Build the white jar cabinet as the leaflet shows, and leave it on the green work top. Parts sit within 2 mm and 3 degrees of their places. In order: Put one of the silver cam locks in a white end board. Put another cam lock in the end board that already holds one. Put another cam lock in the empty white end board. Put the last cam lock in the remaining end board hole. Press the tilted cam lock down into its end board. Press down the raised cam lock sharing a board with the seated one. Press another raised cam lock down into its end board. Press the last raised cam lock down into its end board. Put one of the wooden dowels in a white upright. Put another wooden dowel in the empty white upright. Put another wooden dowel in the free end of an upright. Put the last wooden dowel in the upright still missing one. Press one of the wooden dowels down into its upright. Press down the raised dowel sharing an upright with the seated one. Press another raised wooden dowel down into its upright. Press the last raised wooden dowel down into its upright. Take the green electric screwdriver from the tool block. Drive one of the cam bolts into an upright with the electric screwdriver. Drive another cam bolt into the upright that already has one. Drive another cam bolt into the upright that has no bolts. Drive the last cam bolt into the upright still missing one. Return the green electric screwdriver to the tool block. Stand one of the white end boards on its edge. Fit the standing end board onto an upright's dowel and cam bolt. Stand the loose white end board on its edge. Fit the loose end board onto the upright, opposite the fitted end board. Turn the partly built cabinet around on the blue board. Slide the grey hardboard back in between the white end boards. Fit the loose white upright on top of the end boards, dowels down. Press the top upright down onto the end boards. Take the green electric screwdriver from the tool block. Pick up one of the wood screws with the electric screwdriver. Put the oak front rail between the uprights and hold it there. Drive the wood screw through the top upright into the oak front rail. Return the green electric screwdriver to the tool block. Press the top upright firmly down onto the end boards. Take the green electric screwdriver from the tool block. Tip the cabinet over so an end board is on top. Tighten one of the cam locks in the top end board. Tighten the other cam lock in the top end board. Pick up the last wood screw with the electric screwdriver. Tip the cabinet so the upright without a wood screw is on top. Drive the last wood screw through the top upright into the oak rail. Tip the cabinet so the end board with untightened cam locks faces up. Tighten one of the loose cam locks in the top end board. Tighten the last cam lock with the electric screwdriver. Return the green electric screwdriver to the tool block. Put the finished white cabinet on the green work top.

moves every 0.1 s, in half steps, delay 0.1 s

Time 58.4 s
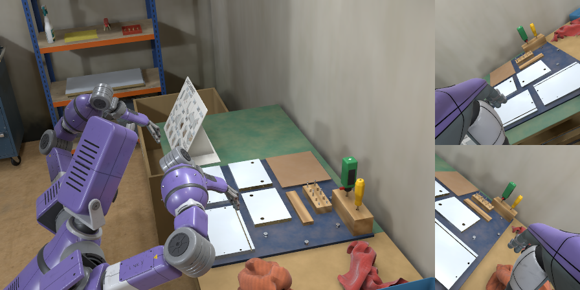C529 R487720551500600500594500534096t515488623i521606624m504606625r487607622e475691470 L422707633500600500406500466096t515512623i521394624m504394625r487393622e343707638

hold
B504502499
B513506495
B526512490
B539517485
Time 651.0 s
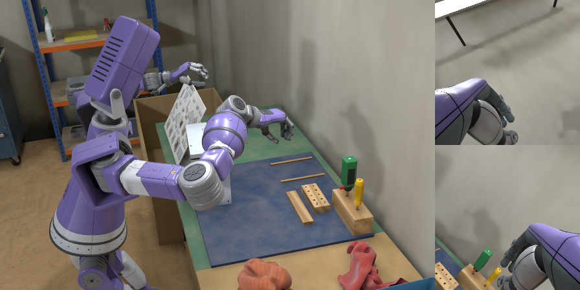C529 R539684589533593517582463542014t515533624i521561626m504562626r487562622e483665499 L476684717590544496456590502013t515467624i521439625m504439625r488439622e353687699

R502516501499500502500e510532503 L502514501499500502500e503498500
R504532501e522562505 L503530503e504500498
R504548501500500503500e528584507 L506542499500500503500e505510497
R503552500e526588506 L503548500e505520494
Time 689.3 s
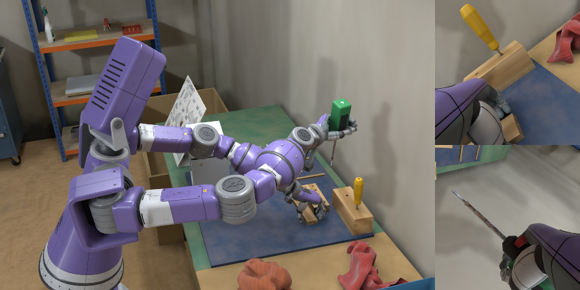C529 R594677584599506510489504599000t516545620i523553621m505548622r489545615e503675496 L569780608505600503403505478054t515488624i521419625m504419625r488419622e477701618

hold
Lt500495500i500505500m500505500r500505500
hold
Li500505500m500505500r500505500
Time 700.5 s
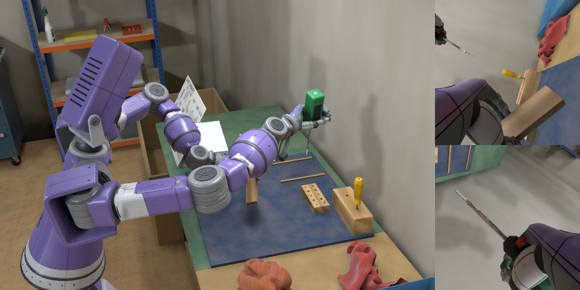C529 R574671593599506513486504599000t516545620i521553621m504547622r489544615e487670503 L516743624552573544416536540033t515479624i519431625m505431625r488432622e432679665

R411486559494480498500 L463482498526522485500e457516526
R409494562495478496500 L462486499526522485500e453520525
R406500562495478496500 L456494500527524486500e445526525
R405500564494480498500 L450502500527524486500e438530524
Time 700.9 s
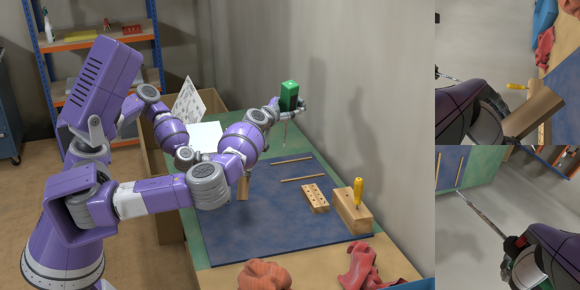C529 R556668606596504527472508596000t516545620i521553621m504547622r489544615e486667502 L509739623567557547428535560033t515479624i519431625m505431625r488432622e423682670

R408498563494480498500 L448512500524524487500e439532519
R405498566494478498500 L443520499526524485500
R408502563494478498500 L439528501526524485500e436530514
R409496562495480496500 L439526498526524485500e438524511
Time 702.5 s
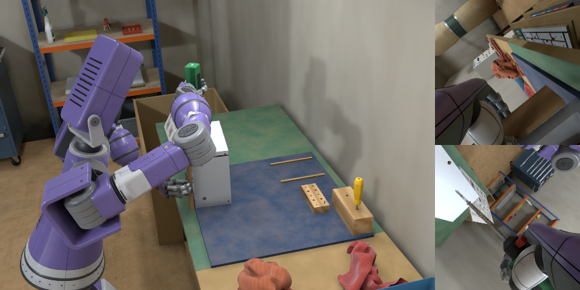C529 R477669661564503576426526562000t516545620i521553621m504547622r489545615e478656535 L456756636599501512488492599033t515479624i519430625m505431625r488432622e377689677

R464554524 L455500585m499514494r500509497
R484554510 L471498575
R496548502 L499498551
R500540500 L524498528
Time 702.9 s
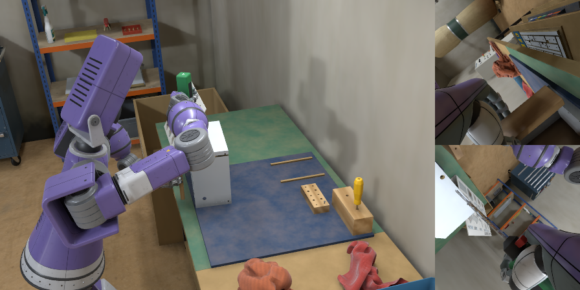C529 R470680666561504579423527558000t516545620i521553621m504547622r489545615e477664542 L448756652599500511489492599033t515479624i519431625m503431625r487433621e370684676

R501522498 L525498511
hold
hold
hold
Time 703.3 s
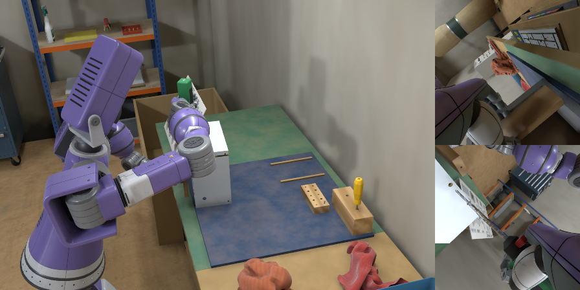C529 R470684666560504580423527558000t516545620i521553621m504547622r489545615e478670542 L452756655599500511489492599033t515479624i518430625m503431625r487433621e371684676

hold
hold
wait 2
R501498498
hold
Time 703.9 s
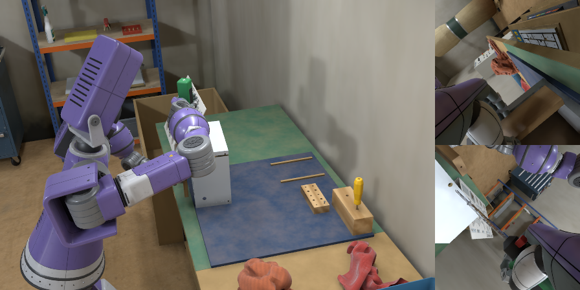C529 R470684666560504580423527558000t516545620i521553621m504547622r489545615e478670542 L451756655599500512489492599033t515479624i518430625m503431625r487433621e371684676

hold
hold
L508500499501498498500
L517502501
L523502501501496498500
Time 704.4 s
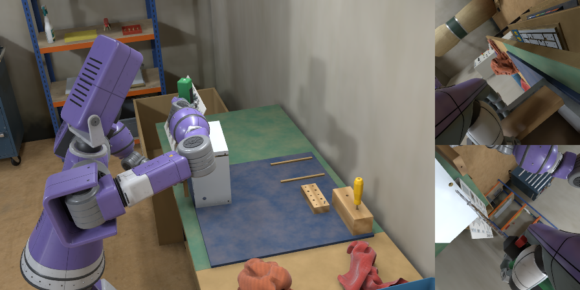C529 R471684666560504580423527558000t516545620i521553621m504547622r489545615e478670542 L452756655599500512488492599033t515479624i518430625m503431625r487433621e371685676

L523502501
L524500499
Rr499500500 L524500502
L521500502
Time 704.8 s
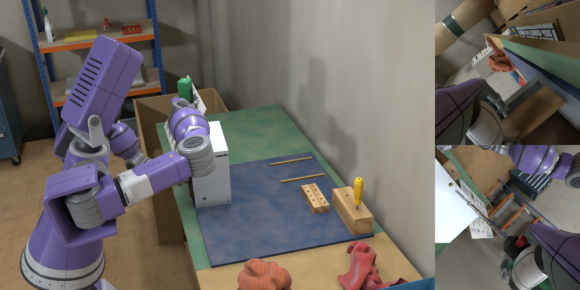C529 R471684666561504580423527558000t516545620i521553621m504547622r489545615e478670542 L457757655599499514486492599033t515479624i518430625m503431625r487433621e374686677

L519500503
L512500502
hold
hold
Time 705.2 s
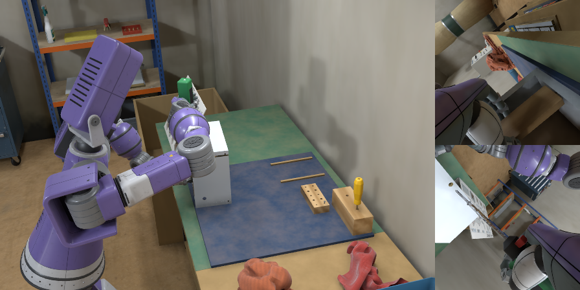C529 R471684666561504580423527558000t516545620i521553621m504547622r488545615e478670542 L461757655599499514486492599033t515479624i518430625m503431625r487433621e375687677

Lt502449475r501508498
R500500500
R498504499 L498500499502498501500
R498508499 L498502499
R498510499 L498504499
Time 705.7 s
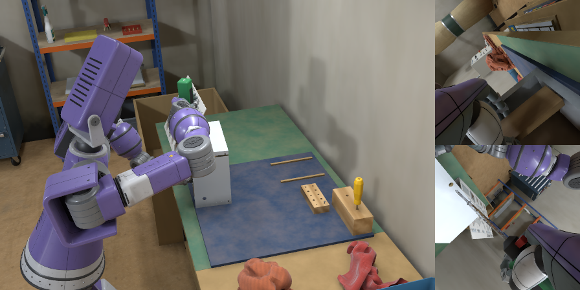C529 R471684666560504580423527558000t516545620i521553621m504547622r488545615e478670542 L461757655599499514486491599033t514479624i518431625m503431625r487432622e375687677

R498510499 L500504500
R498510499
R498506499
R500504500
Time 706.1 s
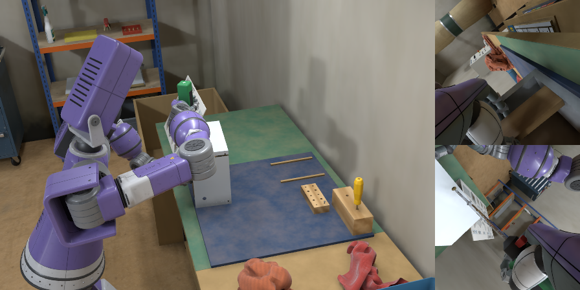C529 R470687665560504580423527558000t516545620i521553621m504547622r488545615e478673542 L461757655599499515485491599033t514479624i518431625m503431625r487432622e376687677

R500504500
R500504500
R498504499
R498508499
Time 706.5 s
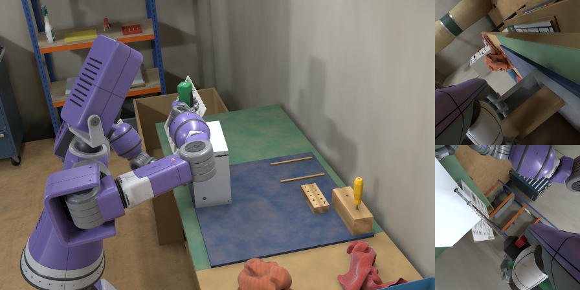C529 R470688665560504580423527558000t516545620i521553621m504547622r488545615e478674542 L461757655599499515485491599033t514479624i518431625m503431625r487432622e376687677

R500510500
R500508500
hold
hold
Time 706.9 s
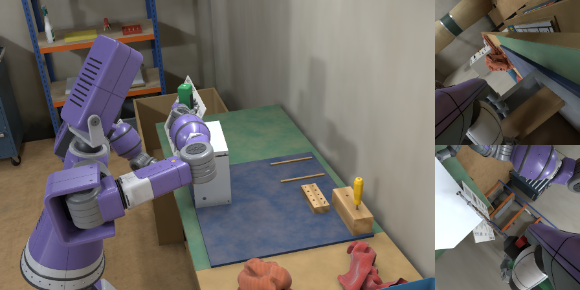C529 R470690665561504580423527558000t516545620i521553621m504547622r488545615e479675542 L461757655599499515485491599033t514479624i518431625m503431625r487432622e376687677

hold
hold
R500504500
R500512500
R500516500
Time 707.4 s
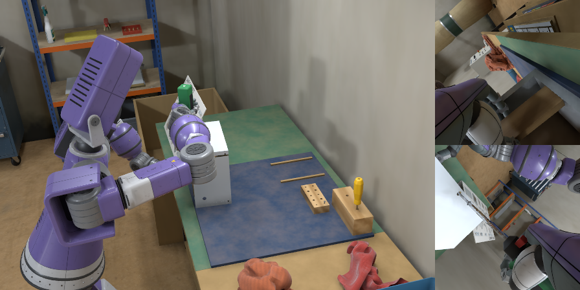C529 R470690665560504580423527558000t516545620i521553621m504547622r488545615e479676542 L461757655599499515485491599033t514479624i518431625m503431625r487432622e376687677

R498516499
R498516499
R500516500
R503518500497500500500 L500500500
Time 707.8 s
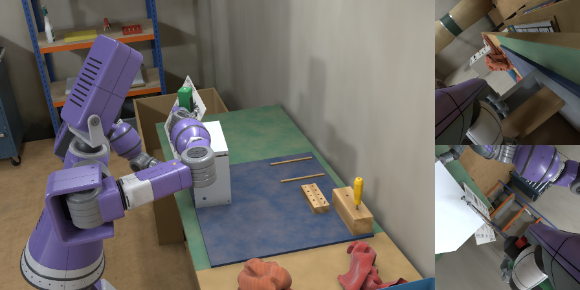C529 R470693665560504580423527557000t515545620i521553621m504547622r488545615e479678542 L461757655599499515485491599033t514479624i518431625m503431625r487432622e376687677

R503520500
hold
Rt507535476i499487493m501491495r500504503
R500520500
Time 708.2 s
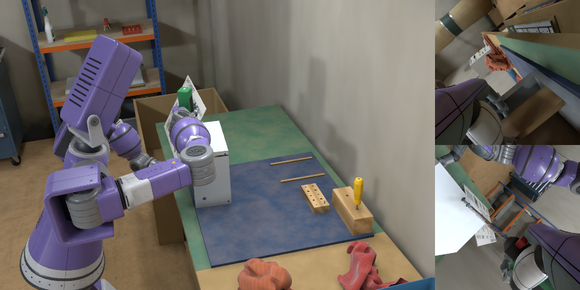C529 R470693665560505580422527557000t514545620i521552621m504548622r488546616e479677543 L460757655599499515485491599033t514479624i518431625m503431625r487432622e376687677

hold
hold
R504522498
hold
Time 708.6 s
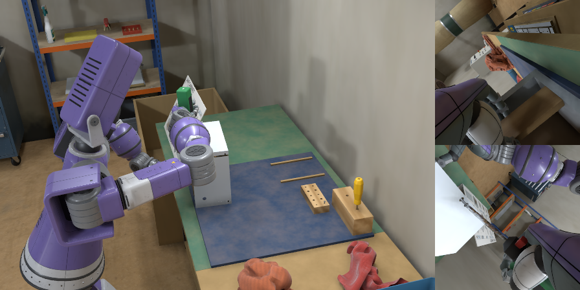C529 R470693666560505580422526557000t515545619i522552620m505549622r488550619e478677543 L460757655599499515485491599033t514479624i518431625m503431625r487432622e376688677

hold
R503524497
hold
hold
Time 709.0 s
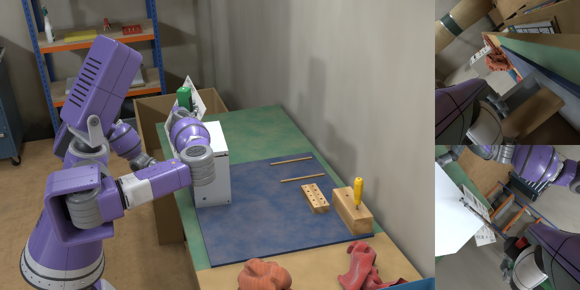C529 R470693666560505580422526557000t514545619i522552620m505549622r488550619e478677543 L460757655599499515485491599033t514479624i518431625m503431625r487432622e376688677

hold
R504526498
hold
hold
